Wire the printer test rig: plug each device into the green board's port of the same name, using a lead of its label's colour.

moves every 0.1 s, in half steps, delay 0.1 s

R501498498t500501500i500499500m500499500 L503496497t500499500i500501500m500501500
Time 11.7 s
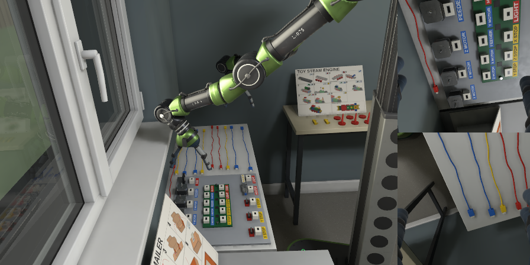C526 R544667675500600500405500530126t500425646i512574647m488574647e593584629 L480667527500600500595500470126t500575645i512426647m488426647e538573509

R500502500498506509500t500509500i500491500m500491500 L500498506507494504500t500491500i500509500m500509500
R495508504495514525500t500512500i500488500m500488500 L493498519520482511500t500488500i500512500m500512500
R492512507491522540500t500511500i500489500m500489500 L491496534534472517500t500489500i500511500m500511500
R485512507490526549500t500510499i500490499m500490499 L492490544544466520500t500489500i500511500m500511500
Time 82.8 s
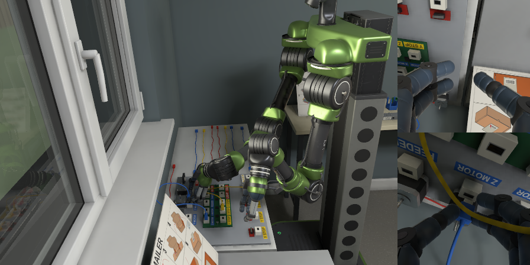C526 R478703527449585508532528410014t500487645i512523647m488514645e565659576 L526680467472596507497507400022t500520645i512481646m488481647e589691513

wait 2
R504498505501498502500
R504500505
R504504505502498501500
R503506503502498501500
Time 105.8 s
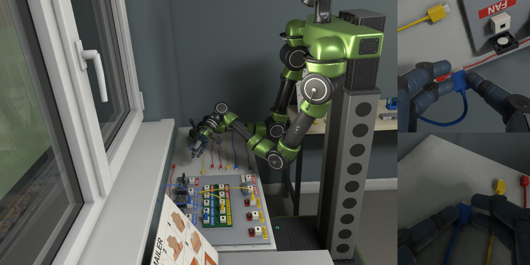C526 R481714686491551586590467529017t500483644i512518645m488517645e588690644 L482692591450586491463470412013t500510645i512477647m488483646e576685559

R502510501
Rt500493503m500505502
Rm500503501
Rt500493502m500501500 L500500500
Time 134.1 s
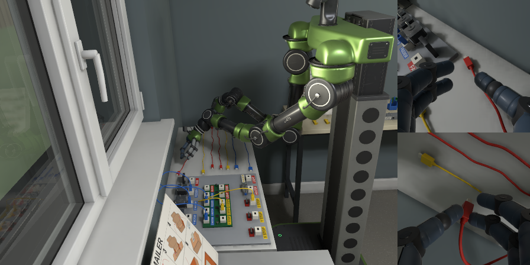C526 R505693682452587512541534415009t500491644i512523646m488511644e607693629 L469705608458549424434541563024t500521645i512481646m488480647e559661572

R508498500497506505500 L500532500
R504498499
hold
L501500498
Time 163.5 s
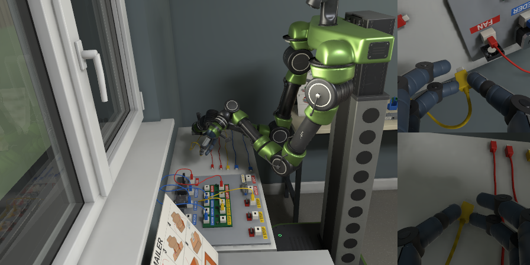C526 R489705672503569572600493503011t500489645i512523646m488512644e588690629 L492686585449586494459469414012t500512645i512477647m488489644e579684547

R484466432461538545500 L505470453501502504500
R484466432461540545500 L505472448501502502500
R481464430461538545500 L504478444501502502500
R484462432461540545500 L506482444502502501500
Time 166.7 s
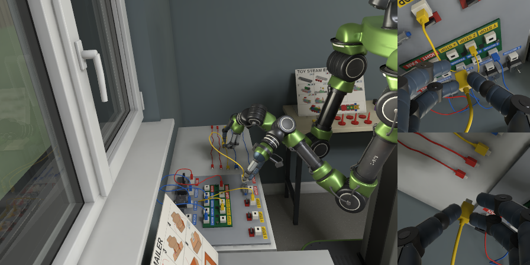C526 R524681588454588514539534414011t500489645i512523646m488512644e624688582 L539679512447585498457470415012t500512645i512477647m488489644e629690491

B479519499
B488510499
hold
hold
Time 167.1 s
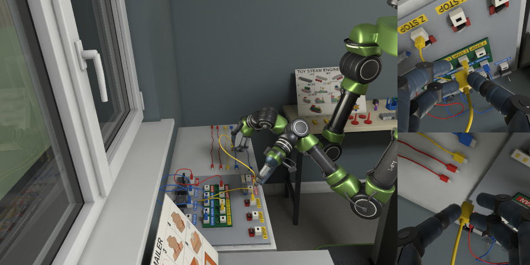C526 R528682585454588514538534414011t500489645i512523646m488512644e630688576 L543679509447585498457470415012t500512645i512477647m488489644e635690485

hold
hold
hold
hold
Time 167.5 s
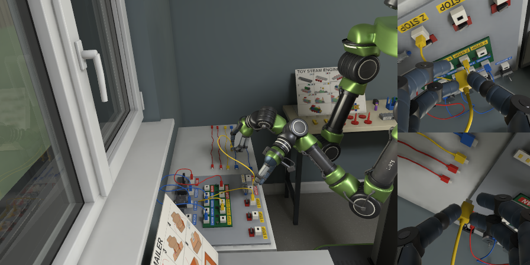C526 R528682585454588514539534414011t500489645i512523646m488512644e630688576 L543679509447585497457470415012t500512645i512477647m488489644e634690485

hold
hold
hold
hold
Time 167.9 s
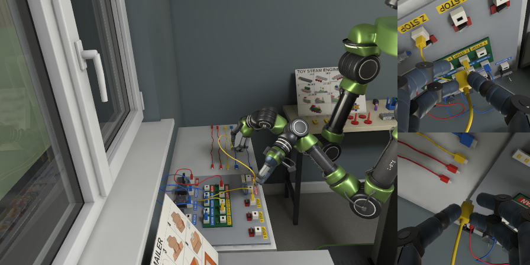C526 R528682585454588514539534414011t500489645i512523646m488512644e630688576 L542679509447585497457470415012t500512645i512477647m488489644e635690485

R500494492 L501524489
R497492484499502502500 L500550479
R493488477497502503500 L498580467499500498500
R492488473495504506500 L498594465
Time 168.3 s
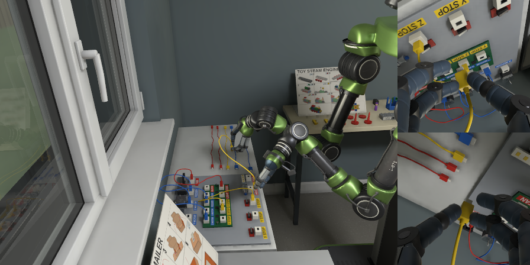C526 R527681583453587513537533413011t500489645i512523646m488512644e629688576 L542688506447585497456470415012t500512645i512477647m488489644e638691482

R492486473 L498594471
R493488475495504506500 L501584483
R493488477 L502566493
R494490479497504505500 L503550497
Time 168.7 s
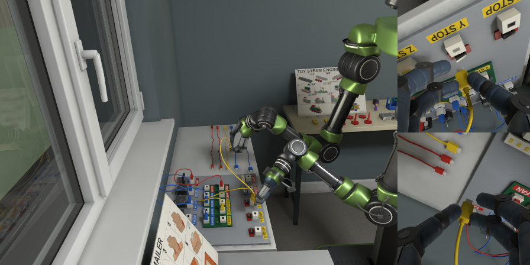C526 R526679579452587513535532412011t500489645i512523646m488512644e627687574 L542700503448585497456470415012t500512645i512477647m488489644e645692477

R495492485 L502530499
hold
hold
hold
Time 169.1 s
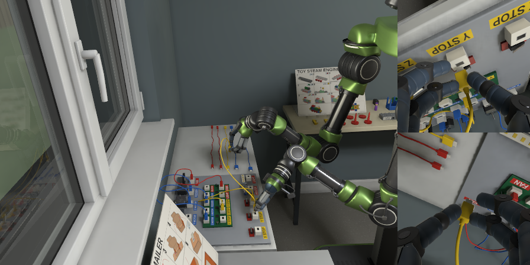C526 R525678577450586513534532412011t500489645i512523646m488512644e626687573 L542704503448585497456470415012t500512645i512477647m488489644e646692476

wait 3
R502500501 L502498501
hold
hold
R502498501
hold
hold
L501500498
L501502496501502498500
L500504494
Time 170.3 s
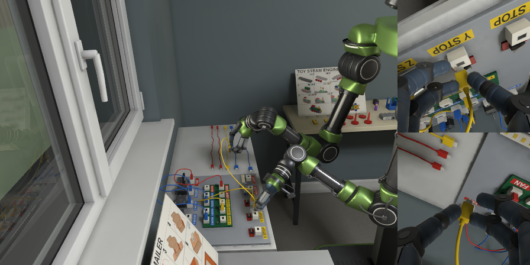C526 R525678578450586513534532412011t500489645i512523646m488512644e626687573 L542704503448585497456471415012t500512645i512477647m488489644e646692476

L501504496
L502506499
L502506499
L502508501
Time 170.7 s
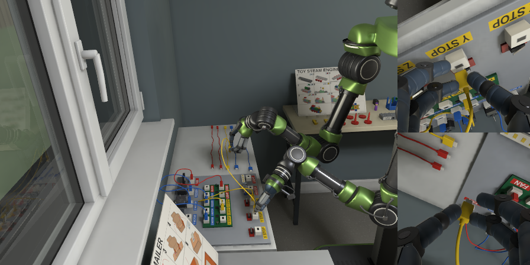C526 R525678578450586513534532412011t500489645i512523646m488512644e626687573 L542705503449586498455471415012t500512645i512477647m488489644e647692476

L502510499
L502514499
L502516499
L502520499
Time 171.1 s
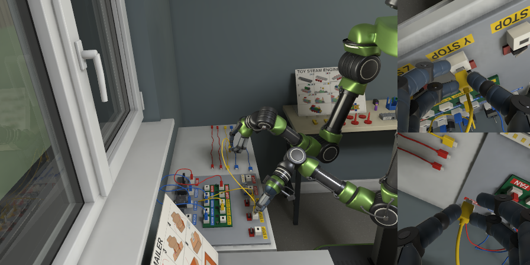C526 R525678578450586513534532412011t500489645i512523646m488512644e626687573 L542706503448586498455471415012t500512645i512477647m488489644e647692475

L501524498
L501528498
L501528498
L501522498
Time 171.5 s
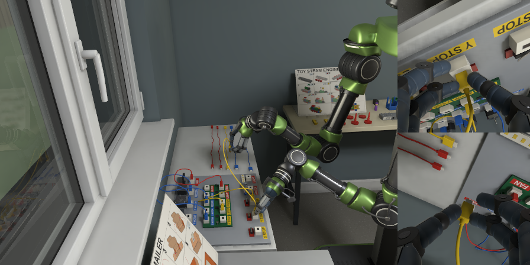C526 R525678578450586513534532412011t500489645i512523646m488512644e626687573 L542708503448585498456471415012t500513645i512477647m488490643e648692475

hold
L501512498
L501506498
L501504498
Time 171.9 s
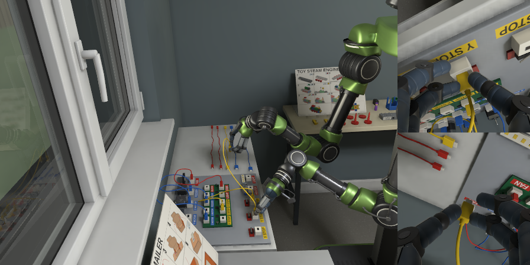C526 R525678578450586513534532412011t500489645i512523646m488512644e626687573 L542708503447585499456471415013t500513645i512477647m488490643e648692475

L501504498
hold
hold
L502502499t500487495m500518492
L502498499t500496499m500506498
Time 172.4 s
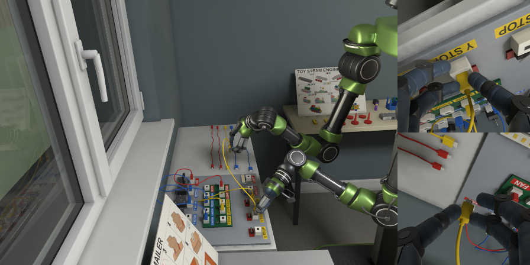C526 R525678578450586513534532412011t500489645i512523646m488512644e626687573 L542708503448586498455471415013t500513645i512477647m488490643e648693475

L506486500t500501500m500499500
L513472500i500502500m500499500
R501498498 L523450501t500499499i500504500m500501499
R501498489498500501500 L535426500i500505500m500502499
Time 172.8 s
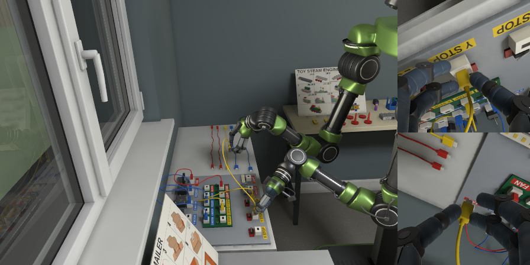C526 R525679577450586513534532412011t500489645i512523646m488512644e626687573 L543705503449586498455471415014t500515645i512478647m488488643e648693475

R495500468498498501500 L548400498t500502500m500501500
R489502441498498499500 L552378493500498500500t500504501m500497503
R479502410498498499500 L538366474496496495500m500495503
R474502385 L516366449494496487500m500495503
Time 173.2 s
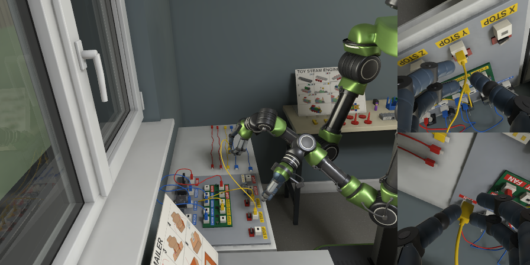C526 R523679570451586511534531411011t500489645i512523646m488512644e624686571 L551687502449586498456471415016t500517645i512482647m488487645e645692477

R472502371496498499500 L485376421492496481500m500496501
R471504362494498500500 L462386401492496480500t500501500
R473506362492496502500 L448392390491498478500
R473510362492496502500 L445394385490502480500
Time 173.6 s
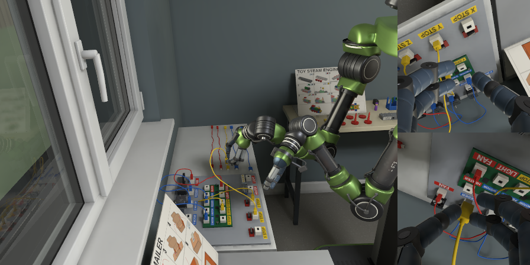C526 R518680545451587508535529411011t500489645i512523646m488512644e617681561 L545666485460591493454473415019t500518645i512482647m488483646e627688484

R474510364493496504500 L445390387489508483500
R473508362494496502500 L448390388487512485500
R475504361 L453392385488514487500
R478506363501498502500 L459402379490516488500
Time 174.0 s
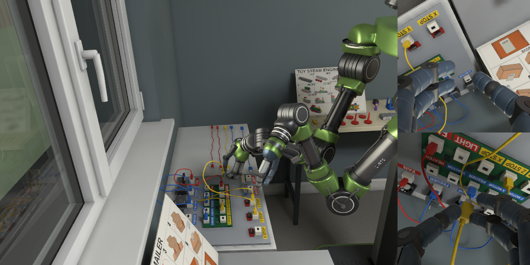C526 R513682522450586505537527411011t500489645i512523646m488512644e612675551 L536648467468594489446473420019t500518645i512482647m488483646e604679481

R483518367503500503500 L474422370496518495500
R490534376505500503500 L488442370500520500500
R496560403503500503500 L502466389504520507500
R501578435 L511482417505518511500
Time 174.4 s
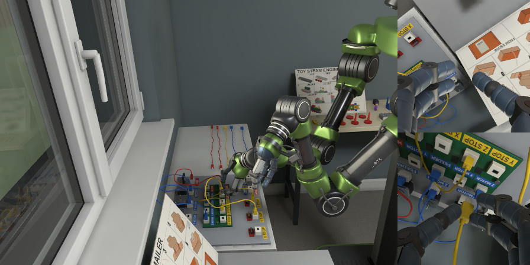C526 R511686505449585508536530412011t500489645i512523646m488512644e609667540 L534640448469595492438473426019t500519645i512482647m488483646e593672468

R504584465501498502500 L511492453505512509500
R504574486 L509496481
R503560497
R502548501
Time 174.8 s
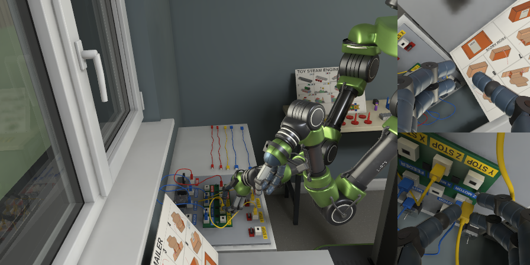C526 R511699500448585508536531412011t500489645i512523646m488512644e610667538 L535639442465593496435473429019t500519645i512482647m488483646e595672462

R502530501
hold
hold
hold
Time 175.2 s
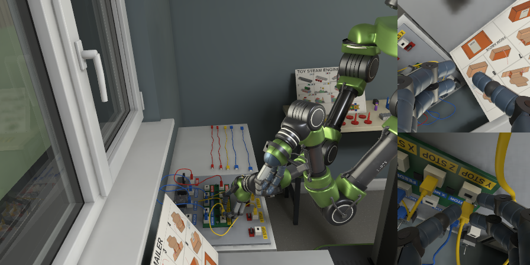C526 R511703500448585508536530412011t500489645i512523646m488512644e610668539 L535639442465593496435473429019t500519645i512482647m488483646e595672462

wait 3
R501498504 L503498503
hold
hold
R502500506 L501498504
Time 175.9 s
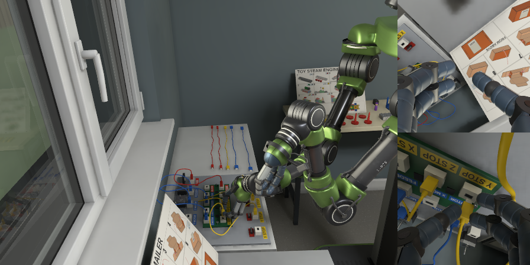C526 R511703500448585508537530412011t500489645i512523646m488512644e610668539 L535639442465593496435473429019t500519645i512482647m488483646e595673462

R500500506501500498500
R500502506
R499504504
R501506504
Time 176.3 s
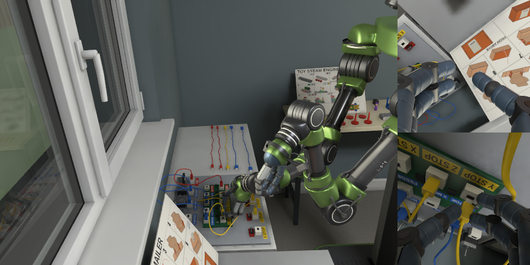C526 R511704501449586508537530412011t500489645i512523646m488512644e610668539 L535639442465593496435473429019t500519645i512482647m488483646e595672462

R501506502
R502508501
R502510501
R502512501
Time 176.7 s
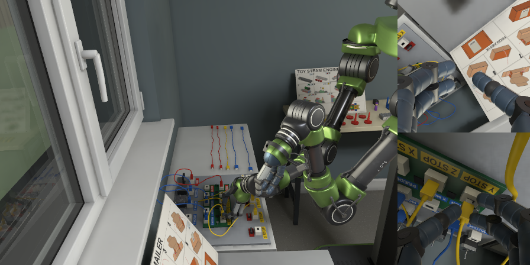C526 R511705501449585508537530412011t500489645i512523646m488512644e610668539 L535639442465593496435473429019t500519645i512482647m488483646e595672462

R503516503
R503520503
R504524505
R504528505
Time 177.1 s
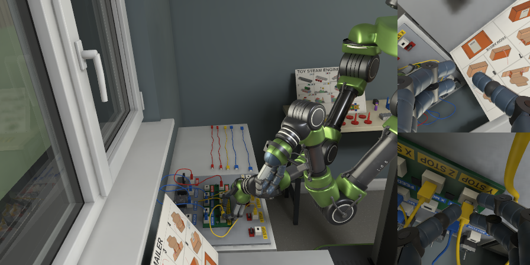C526 R511706501448585508537530412011t500489645i512523646m488512643e610668539 L535639442464593496435473429019t500519645i512482647m488483646e595672462

R502530506
hold
hold
R502506506i500501501
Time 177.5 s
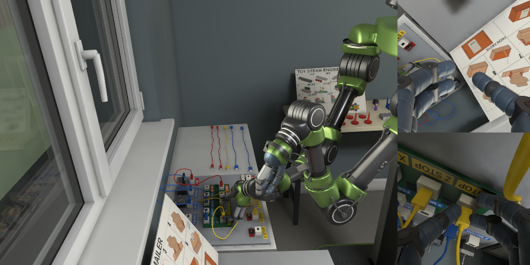C526 R511709500448585508537530412011t500489645i512522646m488512643e610668539 L535639442465593496435473429019t500519645i512482647m488483646e595672462

R502500506i500502502
R500498506i500503502
Ri500504502
hold
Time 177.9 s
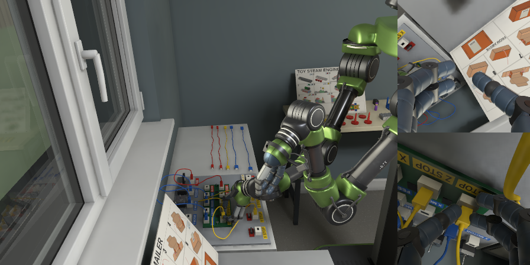C526 R511708501449586508537530412011t500489645i512523647m488513643e610668539 L535639442465593496435473429019t500519645i512482647m488483646e595673462

hold
R501500504t500491500i500494499m500506504
R503498503t500489500i500493499m500507504
Rt500488500i500492499m500508505
Rt500494501i500497500
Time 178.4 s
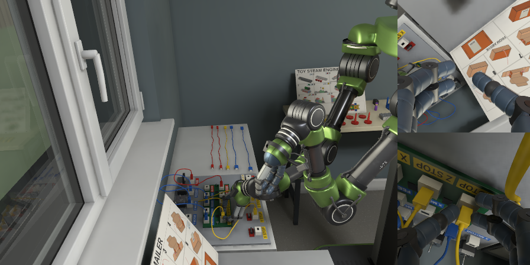C526 R511708501449586508537530412018t500482645i512518647m488517646e610668539 L535639442465593496435473429019t500519645i512482647m488483646e595672462

R502494501t500500501
R502492499502502499500t500503500i500501500m500503501
R500486500i500501500
R500480500502504499500m500501500
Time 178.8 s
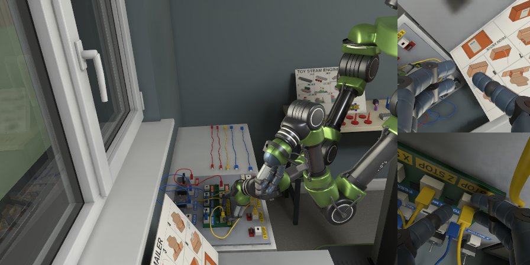C526 R511708501449586509537531412020t500480646i512516647m488519648e610667539 L535639442465593496435473429019t500519645i512482647m488483646e595672462

R500476500502506499500m500498499
R499472498502506499500
R501476498m500498499
R502480499502504499500
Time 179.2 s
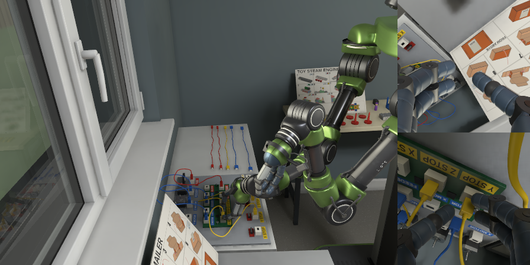C526 R511704501450586511534532411019t500481645i512517647m488518647e608665537 L535639442465593496435473429019t500519645i512482647m488483646e595672462

R502488501502502499500
R501492502
hold
hold
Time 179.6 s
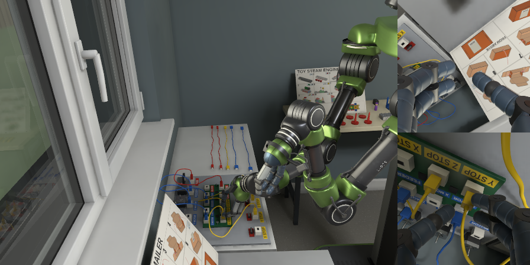C526 R511702500450586513533532411019t500481645i512517647m488518647e608664536 L535639442465593496435473429019t500519645i512482647m488483646e595672462

hold
Rt500509500i500506500m500492500
Rt500511499m500488498
hold
hold
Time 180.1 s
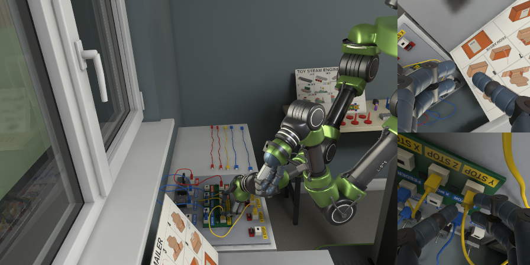C526 R510702500450586513533532411010t500489645i512521647m488510646e608664536 L535639442465593496435473429019t500519645i512482647m488483646e595672462

Rt500502500
hold
Rm500499500
hold
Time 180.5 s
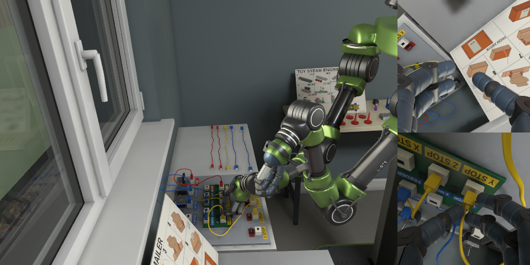C526 R510702500450586513533532411006t500492645i512523647m488507646e608664536 L535639442465593496435473429019t500519645i512482647m488483646e595672462

hold
R501502502
R501506502
R499510502
R499512502499500498500
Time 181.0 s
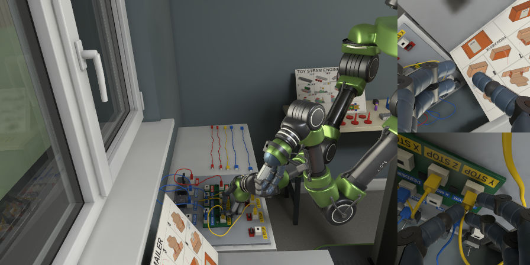C526 R510703500450586513533532411005t500492645i512523647m488507646e608664536 L535639442465593496435473429019t500519645i512482647m488483646e595672462

R499516502
R501518502m500499500
R502524501t500501500
R502528501t500503500m500502502
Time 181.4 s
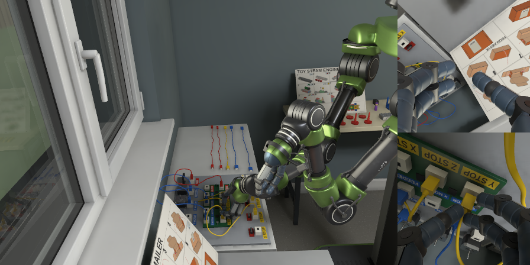C526 R510704500450586512533532411005t500491645i512523647m488505644e607664536 L535639442465593496435473429019t500519645i512482647m488483646e595672462

R503532503m500504503
R502534506t500506499m500506504
R502536506t500508498m500509505
R500532506
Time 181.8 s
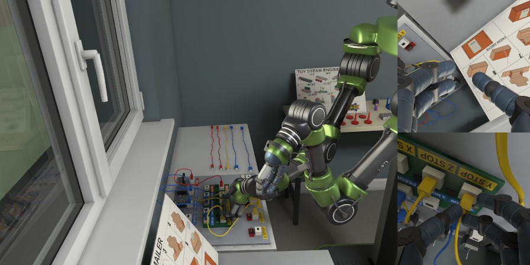C526 R510705500449585512533532411005t500490646i512523647m488503644e607664536 L535639443464593496435472429019t500519645i512482647m488483646e595672462

R500518506501500496500
R500504506
R500502506
hold
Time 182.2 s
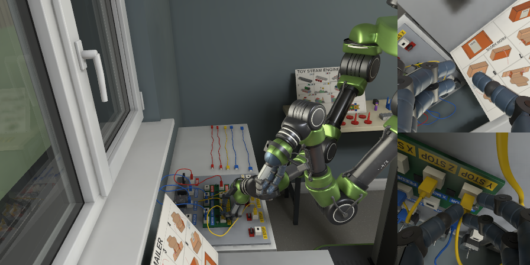C526 R510704500450586512533532411005t500492646i512523647m488505645e607664536 L535639442465593496435473429019t500519645i512482647m488483646e595673462

Rt500500498m500502501
Rm500502501
Rt500499497m500503501
Rt500501497m500504502
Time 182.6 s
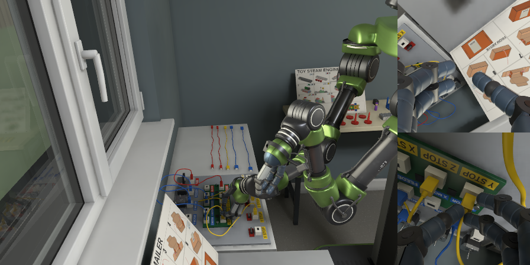C526 R510704500450586512533532411006t500491644i512523647m488505644e607664536 L535639442465593496435473429019t500519645i512482647m488483646e595672462

Rt500503498m500506504
Rt500504500m500507505 L503498503
hold
Rt500493502i500494500m500512502 Lt500502500i500498500m500497501
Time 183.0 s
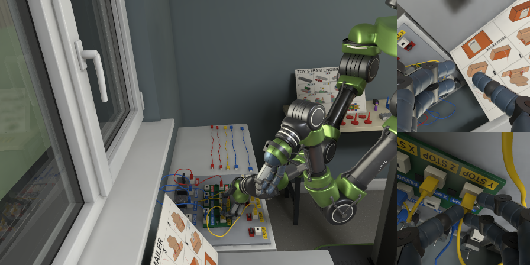C526 R510704500450586512533532411005t500492644i512523647m488505646e607664536 L535639442465593496435473429019t500519645i512482647m488483646e595672462

Rt500484502i500497500m500518501
Rt500482501m500520501
Rt500490501m500521503 Lm500499500
R504502501t500499500m500521504
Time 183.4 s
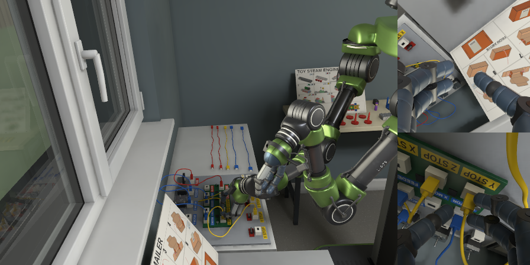C526 R510704501450586512533532411023t500476646i512520647m488513642e607664536 L535639443465593496435473429023t500520645i512480647m488481647e595672462

R508494500m500521505
R512480498m500510503
R520454498m500495501
R532434501t500501500m500491500 L503498503
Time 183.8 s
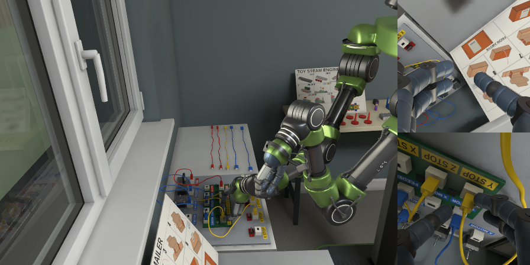C526 R511702500451586512533532411028t500479646i512520647m488528647e608665536 L535639442465593496435473429023t500520645i512480647m488481647e595672462

R544408501m500492499 L500502513495506497500
R554386507501498498500m500495499 L495508526488514493500
R546386536505494488500 L488518545477524486500
R530406579509486474500 L485526561469534480500
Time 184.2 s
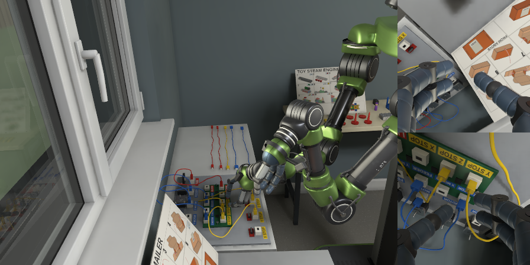C526 R519684502453587512536532412023t500479646i512520647m488520647e611667537 L534641446469595492428471437023t500520645i512480647m488481647e595673465

R505438620512480463500 L480534573463540475500
R489464643512474457500 L476540580461542474500
R481480654514470456500 L477546582458542473500
R483486658515466458500 L477550582458542473500
